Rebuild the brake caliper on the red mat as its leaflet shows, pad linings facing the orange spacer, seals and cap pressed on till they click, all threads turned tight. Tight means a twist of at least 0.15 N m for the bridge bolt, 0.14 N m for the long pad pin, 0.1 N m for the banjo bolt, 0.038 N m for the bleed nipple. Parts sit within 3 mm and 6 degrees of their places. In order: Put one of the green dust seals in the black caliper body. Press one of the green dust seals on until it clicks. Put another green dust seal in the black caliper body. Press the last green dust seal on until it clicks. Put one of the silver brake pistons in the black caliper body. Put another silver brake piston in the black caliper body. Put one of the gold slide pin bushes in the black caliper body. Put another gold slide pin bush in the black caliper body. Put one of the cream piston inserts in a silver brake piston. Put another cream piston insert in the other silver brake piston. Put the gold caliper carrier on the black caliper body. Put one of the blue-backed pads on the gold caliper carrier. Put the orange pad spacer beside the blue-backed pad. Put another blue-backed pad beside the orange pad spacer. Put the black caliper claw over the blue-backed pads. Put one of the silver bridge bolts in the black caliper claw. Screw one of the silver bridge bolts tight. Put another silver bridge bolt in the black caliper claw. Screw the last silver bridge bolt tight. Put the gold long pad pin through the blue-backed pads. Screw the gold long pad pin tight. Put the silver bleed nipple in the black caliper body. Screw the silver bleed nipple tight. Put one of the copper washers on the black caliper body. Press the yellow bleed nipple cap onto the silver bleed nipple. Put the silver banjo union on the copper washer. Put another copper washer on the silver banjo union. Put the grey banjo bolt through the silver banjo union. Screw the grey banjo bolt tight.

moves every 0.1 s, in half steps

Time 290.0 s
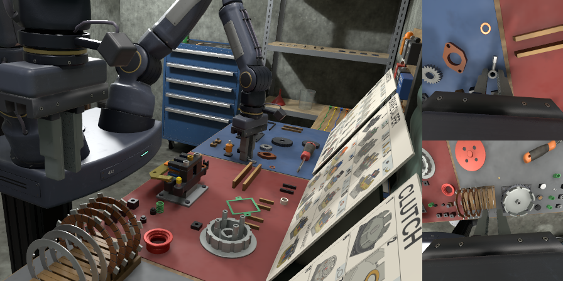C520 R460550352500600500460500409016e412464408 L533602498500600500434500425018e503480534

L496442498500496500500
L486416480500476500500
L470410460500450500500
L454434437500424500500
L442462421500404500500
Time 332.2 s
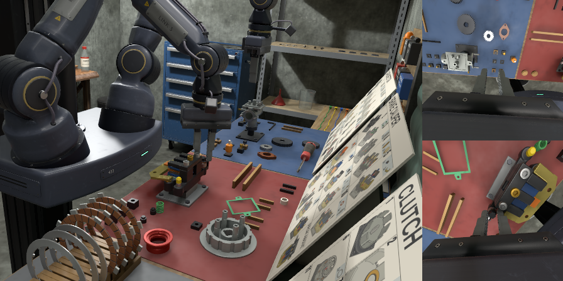C520 R501585453500600499402500481018e442480477 L535550524500600500460500408021e466465551

R499498498501386502500
R497498500501390502500
R499498498500390500500
R497498500500390500500e506482452
R497498500500388500500
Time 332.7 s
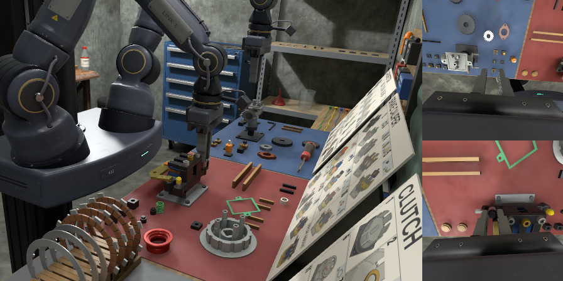C520 R501585453500600500467500406018e444474463 L535550523500600500460500408021e466466551

R497498500500388500500
R497500500500388500500e509488450
R497500500500386500500
R497498500500388500500
R497498500500388500500e508494453
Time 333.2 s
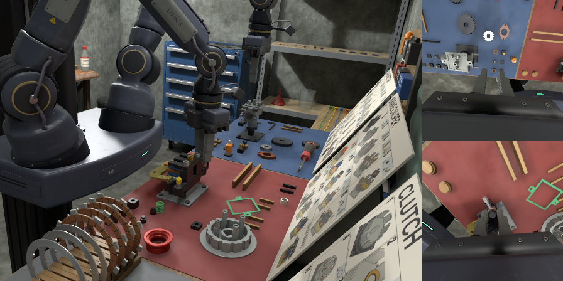C520 R501585453500600500565500424018e447470449 L535549524500600500460500408021e466466551

R497498500500388500500
R497498500501388502500
R499500498500390500500e511502456
R499500498500390500500
R497498500500390500500
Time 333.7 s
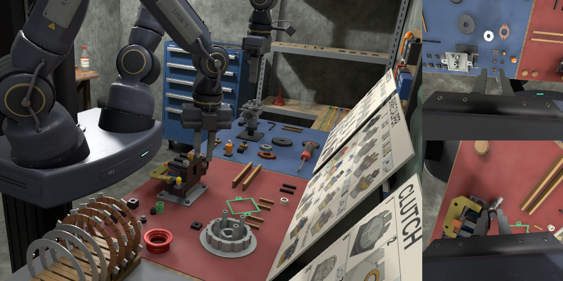C520 R501585453500600500596500529018e449470436 L535550524500600500460500408021e466466551

R497498500500388500500e509504460
R496498498500388500500
R497498500500388500500
R497500500500394500489e509508464
R497500500500436500500
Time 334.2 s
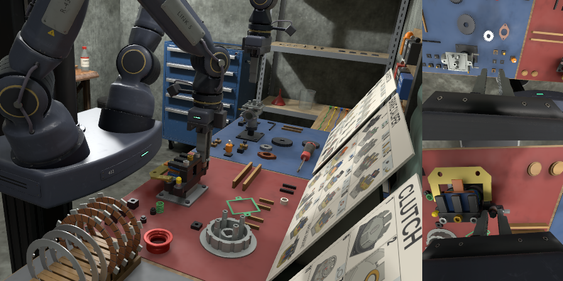C520 R501585453500600499528501596018e452472426 L535549523500600500460500408021e466466551

R497498500500478500500
hold
hold
hold
R499498498500508500500
R499498498500548500500
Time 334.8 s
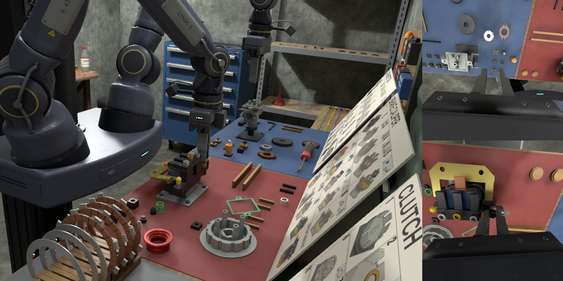C520 R501585453500600499526500597012e452472425 L535549524500600500460500408021e466466551

R499500498500590500500
R498500497500608500500e490490541
R498500497500612500500
R498500497500614500500
R498500497499612498500
